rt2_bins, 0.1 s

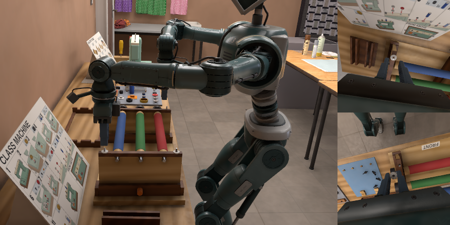R 363 75 213, -1 0 -100, -18 98 0, 19. L 491 488 206, 0 -1 -100, 18 -98 1, 27. Base. Camera 239 1362 651, 7 -93 -37, -99 -10 5

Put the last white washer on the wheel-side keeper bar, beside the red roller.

0 128 130 124 128 128 128 225 128 128 128 128 128 128 193 128 128 128
